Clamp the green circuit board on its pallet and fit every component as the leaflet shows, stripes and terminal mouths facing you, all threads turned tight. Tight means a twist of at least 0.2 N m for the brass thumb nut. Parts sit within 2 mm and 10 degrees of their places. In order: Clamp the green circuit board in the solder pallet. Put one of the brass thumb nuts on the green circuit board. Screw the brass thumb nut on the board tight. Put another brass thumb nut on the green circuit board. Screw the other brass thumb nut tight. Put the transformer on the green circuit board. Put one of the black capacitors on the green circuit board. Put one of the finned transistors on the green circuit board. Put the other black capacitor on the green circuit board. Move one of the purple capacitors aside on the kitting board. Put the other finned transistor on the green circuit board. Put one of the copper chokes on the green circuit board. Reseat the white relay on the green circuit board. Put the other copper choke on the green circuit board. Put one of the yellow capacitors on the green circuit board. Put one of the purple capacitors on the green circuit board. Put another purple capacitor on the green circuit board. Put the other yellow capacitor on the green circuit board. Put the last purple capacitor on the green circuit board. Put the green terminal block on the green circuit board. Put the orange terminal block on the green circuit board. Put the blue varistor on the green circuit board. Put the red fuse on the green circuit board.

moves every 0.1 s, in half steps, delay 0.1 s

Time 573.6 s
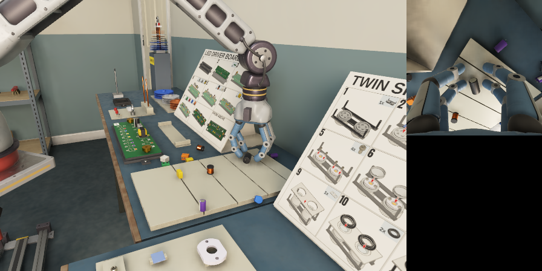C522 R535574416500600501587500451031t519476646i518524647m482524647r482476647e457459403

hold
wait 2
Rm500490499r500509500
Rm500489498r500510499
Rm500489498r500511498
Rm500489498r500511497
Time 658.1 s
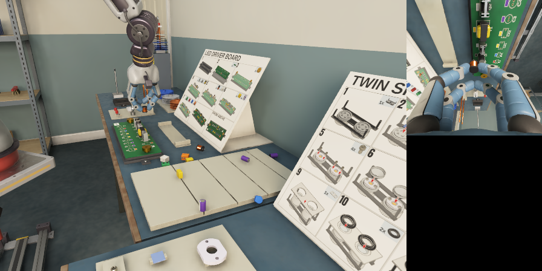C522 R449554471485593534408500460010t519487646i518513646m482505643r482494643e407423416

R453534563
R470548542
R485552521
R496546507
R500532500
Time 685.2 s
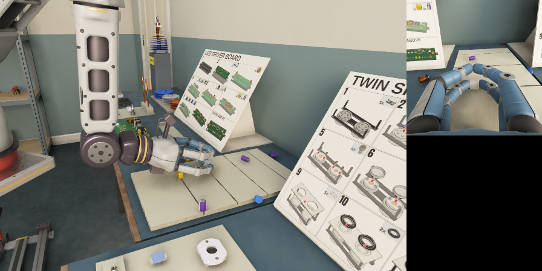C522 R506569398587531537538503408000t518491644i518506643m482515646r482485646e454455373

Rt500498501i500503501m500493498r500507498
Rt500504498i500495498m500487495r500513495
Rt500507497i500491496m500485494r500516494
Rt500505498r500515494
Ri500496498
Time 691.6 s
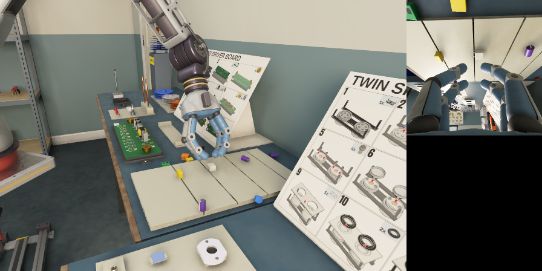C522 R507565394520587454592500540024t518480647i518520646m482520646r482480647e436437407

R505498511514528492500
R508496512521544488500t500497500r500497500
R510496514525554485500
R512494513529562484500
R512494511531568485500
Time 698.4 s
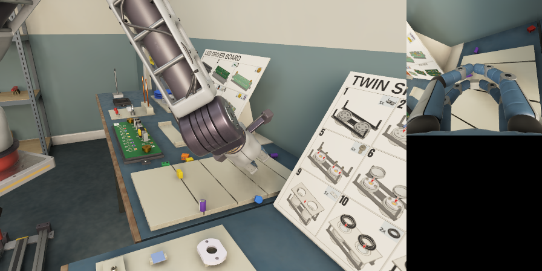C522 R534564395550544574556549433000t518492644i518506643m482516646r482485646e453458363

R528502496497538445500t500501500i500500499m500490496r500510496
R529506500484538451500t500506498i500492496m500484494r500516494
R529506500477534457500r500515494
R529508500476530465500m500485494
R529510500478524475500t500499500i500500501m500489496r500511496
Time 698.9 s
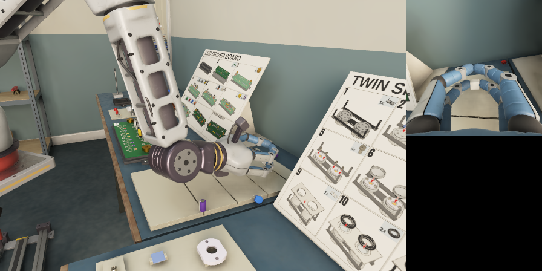C522 R542565394584519550547518414000t518492644i518505642m482515646r482486646e459464370

R527510501483516484500t500496502i500506503m500496499r500505499
R521508500489510491500
Rt500501499i500500499m500490496r500510496
Rt500506497i500492496m500484494r500516493
Rm500485494
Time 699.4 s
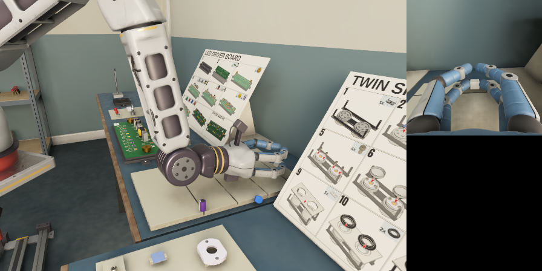C522 R548566393591514539539503408004t518490645i518510645m482516646r482485647e462467373

Rt500503499r500515494
Rt500499500i500500501m500489496r500511496
Rt500495502i500506503m500495499r500504499
hold
Rt500501500i500499499m500490496r500510496
Rt500506498i500492496m500484494r500516494
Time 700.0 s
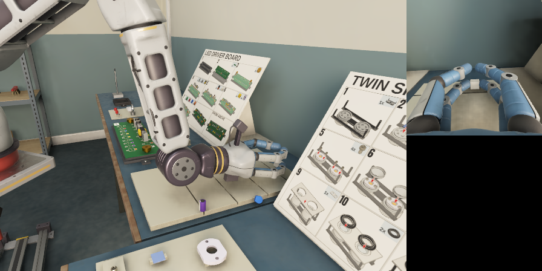C522 R547566393591514539539504408005t518489645i518510645m482516647r482485647e462467373

hold
Rm500485494r500515494
R502500499497500505500t500500499i500500501m500489496r500511496
R504502499491498513500t500496501i500506502m500496498r500505498
R504502501489498520500i500506502
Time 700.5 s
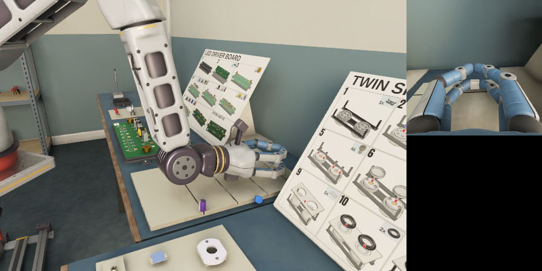C522 R548567393590519539540503408000t518491644i518507644m482516646r482485647e461465374

R504502501488498524500t500498501i500502501m500493498r500507498
R502502501489498520500t500504499i500494498m500487496r500513495
Rt500506497i500491496m500484494r500515493
Rt500505498r500515494
Ri500496498
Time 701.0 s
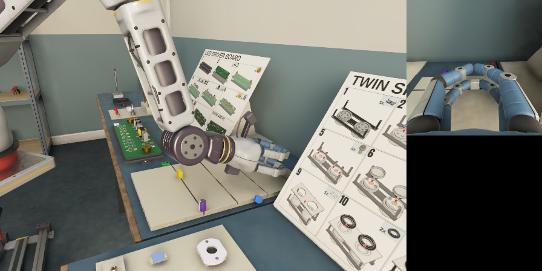C522 R548568393586533539540501409000t518492643i518505643m482516646r482486646e458460375

Rt500496502i500505502m500494498r500505498
Ri500506503m500495499r500504499
hold
Rt500502499i500497499m500489496r500511496
Rt500506497i500491495m500484493r500516493
R500502500i500491496m500485494
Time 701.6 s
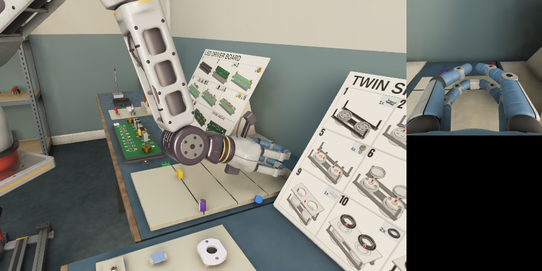C522 R548568393586533539540501409004t518489645i518510645m482516647r482485647e458460375

R502506499i500495498r500515494
R502508501t500496501i500505502m500495498r500506498
R502506501t500496502i500506503m500496499r500505499
R501504502i500506502
R500506500t500502499i500498499m500490496r500510496
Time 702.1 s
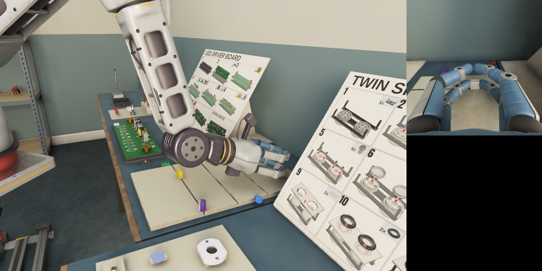C522 R549569394586533539540501409004t518489645i518509645m482516647r482485647e458461375

R500510500t500507498i500491496m500484494r500515494
R499510498t500506498
R500500500r500515494
Rt500498500i500502501m500491497r500509497
Rt500495501i500506502m500496498r500505498
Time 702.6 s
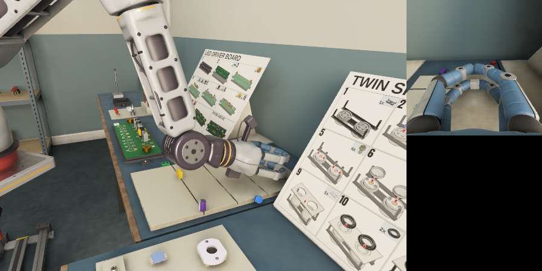C522 R549570394586532539540501409000t518493644i518505643m482515646r482485646e459462375

hold
Rm500495498r500505498
Rm500495499
Rt500501500i500499500m500494498r500506498
Rt500505499i500494498m500488496r500512496
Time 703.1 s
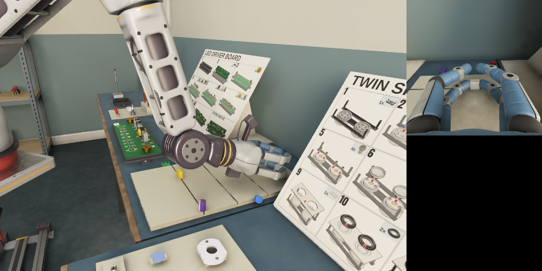C522 R549570394586533539540501409007t518488645i518511645m482516646r482485646e459462375

Rt500507498i500490496m500484494r500515494
Rr500515494
Ri500495498m500486495
Rt500498500i500502500m500491497r500509496
Rt500491502i500510503m500500499r500500499
Rt500487502i500515503m500506500r500494500
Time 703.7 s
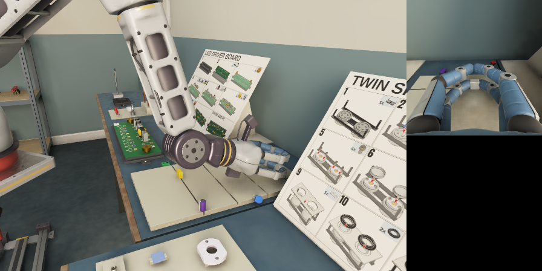C522 R549570394586533539540501409000t518491644i518506643m482516646r482485646e459462375

Rt500489502i500513503r500493500
Rm500505501r500494501
Ri500504501r500497501
Rm500501500
hold
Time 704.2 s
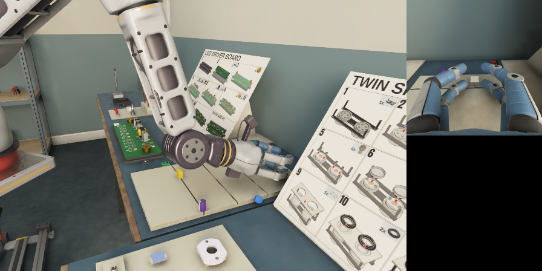C522 R549570394586533539540501409026t518479646i518521646m482522647r482478647e459462375

Rr500501500
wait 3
R500498500
R500494500
R500486500
R500476500
R500470500
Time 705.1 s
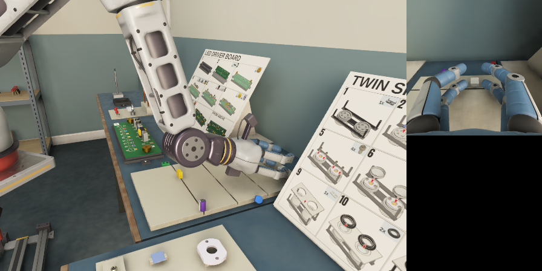C522 R549568394586533539540501409027t518479646i518521647m482522646r482479647e457460375

R500478500
hold
hold
hold
R480496504500498500500i500499500r500502499
R462492507501492502500t500504499i500494498m500494499r500507498
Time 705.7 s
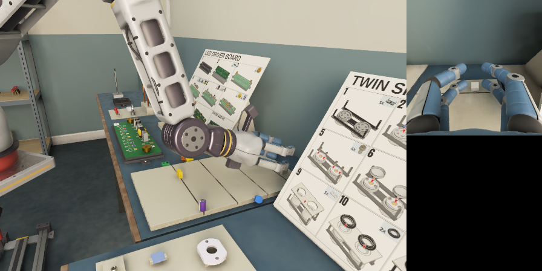C522 R549564394586533539540501409027t518479646i518521647m482522646r482479647e456457375

R463492502502478506500t500501500i500499500m500499500r500501500
R477496498502462508500t500502500i500497500m500498500r500502500
R485494492497452511500t500499501i500502501m500501501r500498501
R487494491489446513500
R491494490479444514500r500498500
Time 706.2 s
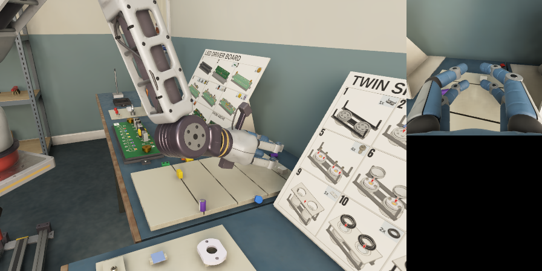C522 R541562394569538561565504424022t518480647i518519646m482520646r482481646e452456367

R493496491469446515500
R494494493461446515500
R495492495452448516500
R499494496444450516500
R505494495437454514500
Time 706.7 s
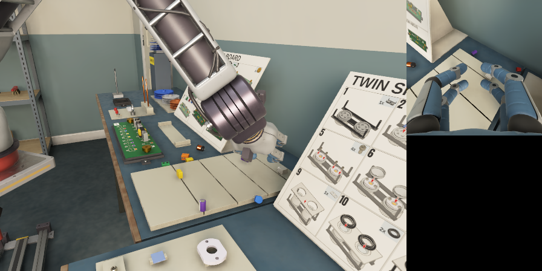C522 R538561393529568568593496463024t518480647i518520647m482520647r482480646e452455369

R510496497432458511500
R513496501429462508500
R514498504428464504500
R514498506428466502500
R515498508425468499500
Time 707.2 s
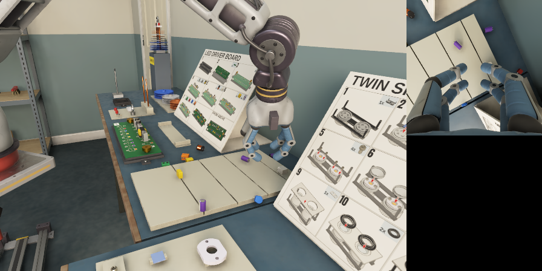C522 R540561391507598521600492503024t518480647i518520647m482520647r482480646e454453386

R515500510426468496500
R513502511431468493500
R511506509440470492500
R513510509450476491500
R516516506463480494500
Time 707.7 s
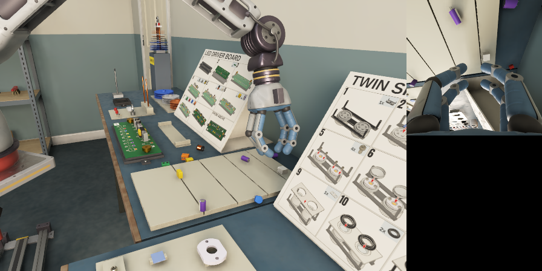C522 R544561391514594469595497531024t518480647i518520647m482520647r482480646e454454400

R520520498478488496500
R523522492
R515516496
R506506498
hold
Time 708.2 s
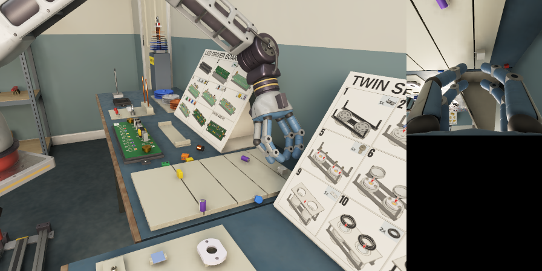C522 R550565391521586454591500540024t518480647i518520647m482520647r482480646e458460405

hold
hold
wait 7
R504500505507514496500t500497500i500503500m500503500r500497500
R507498510514528492500
R510496514521544486500i500503500m500503500
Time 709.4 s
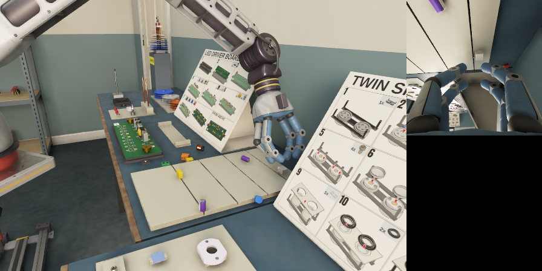C522 R550565392519588457595495531028t518478647i518522647m482522647r482478646e458461405

R510496514524554483500
R512496513529564484500r500499500
R513494511531568483500
R515494508531570485500
R512494507532570487500
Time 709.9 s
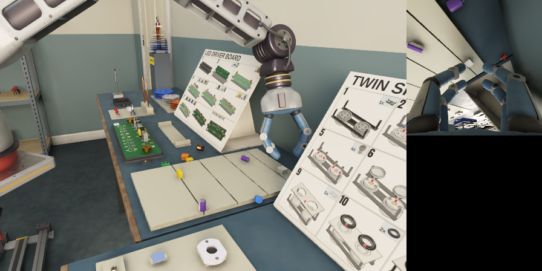C522 R553563396511595471594480471030t518477647i518523647m482523647r482476646e461464402

R511498503533570491500
R511496501531568493500
R511500501530564496500
R509502502527558499500
R506506500523550502500
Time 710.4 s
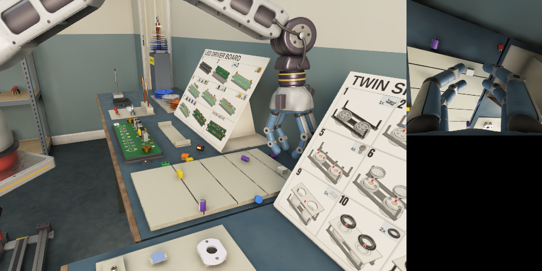C522 R556563397505600493558491419030t518477647i518523647m482523647r482476646e464468395

R504508501519542501500
R502516501511526501500
R502524501504512501500
R501520502
R500506500
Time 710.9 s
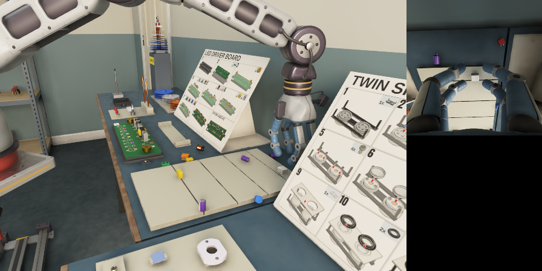C522 R557567398503600501539500408030t518477647i518523647m482523647r482476646e466472393

hold
hold
R500500500
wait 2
R502510499500498500500
R501520498500496500500
R501526498
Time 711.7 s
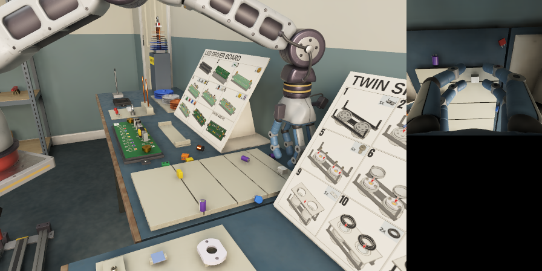C522 R557569397503600501541500409030t518477647i518523647m482523647r482476646e466473393

R500524500
R500522500
R500514500
R500508500
R500506500
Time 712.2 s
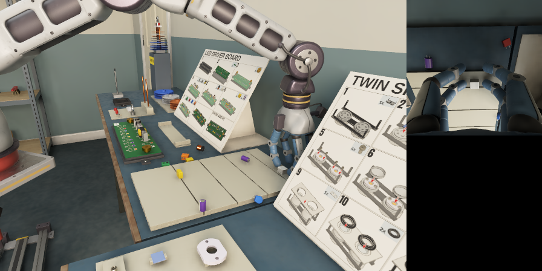C522 R557574397503600501541500409030t518477647i518523647m482523647r482476646e467475393

hold
R500500500
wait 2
Rt500505500i500496500m500496500r500503500
Rt500508500i500493500m500492500r500507500
Rt500506500i500490500m500490500r500510500
